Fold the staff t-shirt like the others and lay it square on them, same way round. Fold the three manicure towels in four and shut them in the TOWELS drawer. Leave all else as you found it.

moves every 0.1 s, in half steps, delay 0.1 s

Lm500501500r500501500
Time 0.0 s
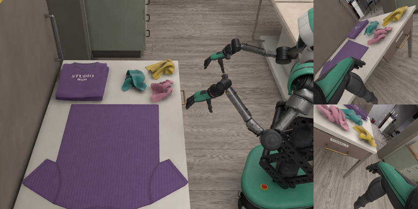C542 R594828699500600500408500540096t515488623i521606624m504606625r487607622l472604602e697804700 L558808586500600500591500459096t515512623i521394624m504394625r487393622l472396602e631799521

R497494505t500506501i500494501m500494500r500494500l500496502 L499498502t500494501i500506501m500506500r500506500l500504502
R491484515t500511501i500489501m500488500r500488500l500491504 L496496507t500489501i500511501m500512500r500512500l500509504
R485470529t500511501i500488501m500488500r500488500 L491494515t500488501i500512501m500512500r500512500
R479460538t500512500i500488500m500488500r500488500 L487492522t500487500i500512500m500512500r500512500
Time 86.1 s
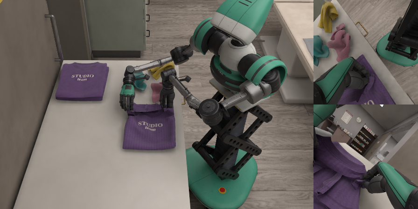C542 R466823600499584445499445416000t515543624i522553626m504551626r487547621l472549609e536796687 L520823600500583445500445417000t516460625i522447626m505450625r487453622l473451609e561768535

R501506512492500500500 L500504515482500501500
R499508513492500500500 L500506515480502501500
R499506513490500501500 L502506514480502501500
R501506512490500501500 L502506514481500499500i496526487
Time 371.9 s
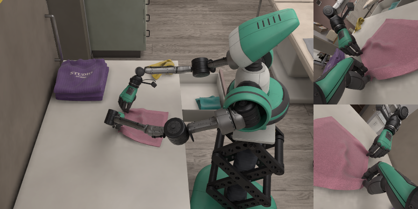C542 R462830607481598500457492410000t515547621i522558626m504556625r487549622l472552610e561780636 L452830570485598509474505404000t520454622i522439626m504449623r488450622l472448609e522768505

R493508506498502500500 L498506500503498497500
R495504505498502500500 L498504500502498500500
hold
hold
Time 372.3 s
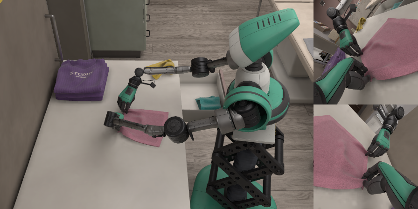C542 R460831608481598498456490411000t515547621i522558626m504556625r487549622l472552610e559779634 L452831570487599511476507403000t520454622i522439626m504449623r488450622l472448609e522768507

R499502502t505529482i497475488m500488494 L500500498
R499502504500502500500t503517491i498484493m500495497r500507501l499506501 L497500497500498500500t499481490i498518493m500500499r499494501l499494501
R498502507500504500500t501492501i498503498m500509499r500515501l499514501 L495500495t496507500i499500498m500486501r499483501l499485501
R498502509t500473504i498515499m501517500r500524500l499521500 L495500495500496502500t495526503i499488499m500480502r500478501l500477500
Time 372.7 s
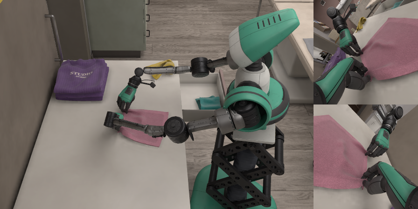C542 R460831608481598498455490411000t515547621i522559626m503558626r487553622l472555610e559779634 L451831570487598511476508403000t520454622i521438626m504447623r487447622l471445610e522768507

R498502507500504502500t501469504i499516499m501516500l501516499 L495498495500496502500t495529503i500486499m500482502r501484500l501482499
R497500505500504502500t501472502i500516500r500512499l501508499 L497500495500496500500t497524502i500486500m500484501r501491499
R500504506500504500500t501480500i500507500l501507499 L495500495t499509500i500495500m500493500r500495499l501496499
R498506509500504500500t501485499i500501500 L495500495500496500500t500501500m500497500
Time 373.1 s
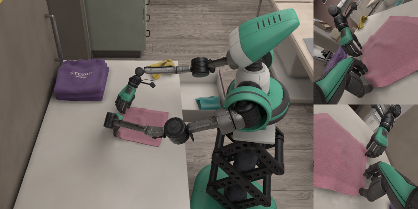C542 R459830610480598499453490413042t515519624i521577625m504575626r487575622l472573610e560780635 L450831569486598511479507403044t514483624i521424625m504425625r488427622l472424609e522769506

R498506509i500498500 L495500497m500501500
R498506509498504500500t501493500 L495502495502496501500t501499500i500501500l500499500
R498506509498504500500t501496501 L493500498
R498506509500504500500t501498501 L495500495500498500500
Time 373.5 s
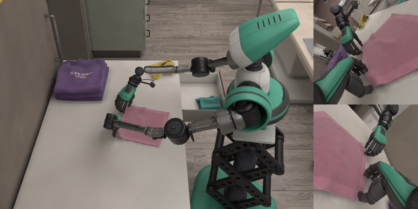C542 R459830611480598499450489414049t516512623i521576625m504576626r487576621l472578609e560779635 L449831568485598511481508402042t515482624i521424625m504424625r487424622l472422609e522769506

R499506511t500500501 L495500497500496500500
R499508511498502500500t499500501 L495502495
R500508508498502500500t499501501 L495500497
R499508504500502500500t498501501 L495500497500498500500
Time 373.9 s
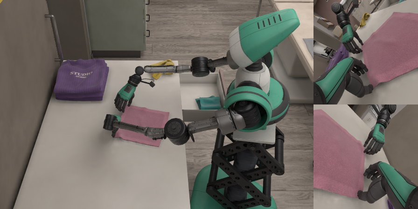C542 R458830612480598499448488415047t516514624i521576625m504576626r487576621l472578609e560779635 L448831567484598511483509402042t515481624i521425625m504424625r487424622l472422609e522769505

Rt498501501
Rt498501501
R500508502
Rt498501500
Rt498501500
Lt499501500
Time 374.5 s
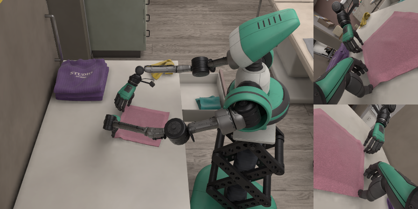C542 R458830613480598500448489415044t515517625i521576625m504576626r487576621l472578609e560779636 L448831567484598511484509402042t515481624i521425625m504424625r487424622l472422609e522769505

Rt499501499 L498502500
L496502501
hold
Rt500501500 Lt500500501
hold
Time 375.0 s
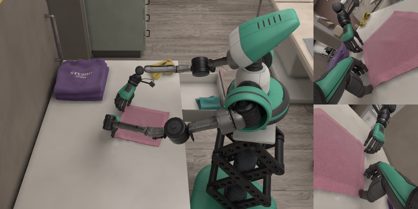C542 R458830613480598500448489415043t514518624i521576625m504576626r487576621l472578609e560779636 L447831567484598511484508402042t515482624i521425625m504424625r487424622l472422609e522769506

hold
R501496498498502500500t500499500i500501500m500501499r500502500l500501500 L500490500502498500500t500502500i500499500m500499500r500498500l500498500
R503484497496506501500 L502478500501494498500e498494468
R503478497493512498500t501499500m500501500 L504474499501486496500l500499500
R506476499495518495500 L506476499500478494500i500499500
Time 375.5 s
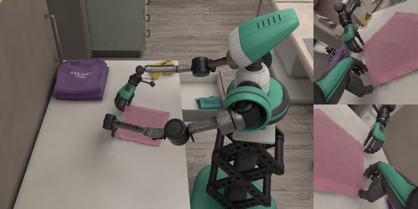C542 R458829613480598499446488417044t514517624i521576625m504576625r487577621l472579609e561781637 L447829567485598511486509401044t515483625i521424625m504424625r487423622l472421609e522768503

R506480500497524495500 L507482496500470494500
R506490500496528493500 L507488494500466492500
R507494502496530493500 L507492494500464492500
R505494503496528493500 L507494494500464492500
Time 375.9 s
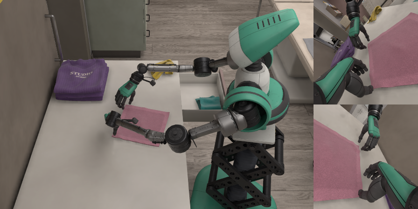C542 R460825613484599499432488427045t515517624i521577625m504577625r487578621l472579609e564783640 L449825566488599508507509401045t515484625i521423625m504423625r487422622l472421609e523768493

R507496504496528493500 L507496494500464492500
R507496504498530492500 L506496492499464490500
R508496506498530490500 L504496493499464490500
R505498505496528491500 L504496493500464492500e501482479
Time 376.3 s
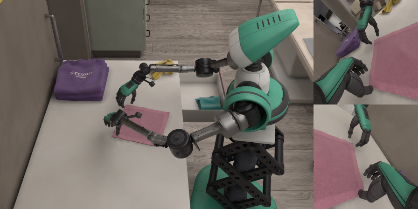C542 R461825614490599499418491444045t515517624i521577625m504577625r487578621l472579609e567785642 L450825564493600505534507406045t515484625i521423625m504423625r487422622l472421609e524767486

R505498505496528493500 L507498494500464492500
R507498502499530494500 L507498494500464494500
R507502502499530496500 L507502494499464496500
R507506502500530498500 L507504494500464498500
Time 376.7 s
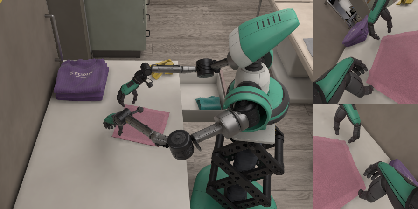C542 R463824615495600498407495463045t515517624i521577625m504577625r487578621l472579609e568787642 L452825563497600503558504418045t515484625i521423625m504423625r487422622l472421609e524764482

R507508502500532500500 L509508496500462498500
R507510502502532500500 L507512496500462498500
R506514500501532498500e505508497 L507514496500462498500
R506514500500530498500e505508495 L507514496500464498500
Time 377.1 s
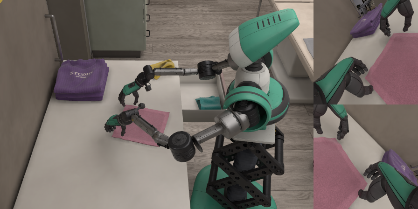C542 R464826615496600499401496486045t515517624i521577625m504577625r487578621l472579609e570790641 L453826561498600502578503437045t515484625i521423625m504423625r487422622l472421609e525763480

R504512501500526500500 L506512499500470498500
R504508501500518500500 L504510499500480498500
R502504500500510500500 L502506500500490500500
L502500500498496500500
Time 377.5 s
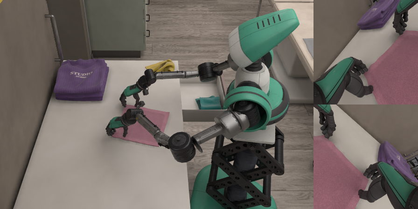C542 R465829616497600500400497505045t515517624i521577625m504577625r487578621l472579609e571791640 L454829561499600501589502455045t515484625i521423625m504423625r487422622l472421609e525765480

hold
L500498500500500500500
L500500500
R500502500 L502502500
R500504500 L504506501
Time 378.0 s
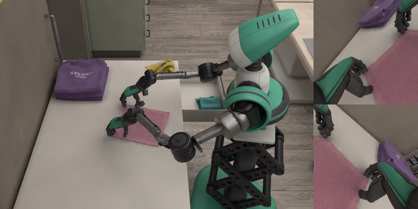C542 R465829615497600500400497506045t515517624i521577625m504577625r487578621l472579609e571792639 L454829561498600501590502457045t515484625i521423625m504423625r487422622l472421609e525765481

R502506500 L502506501
R502506500 L502506501
R500506500 L500506502
R500506500 L500508500
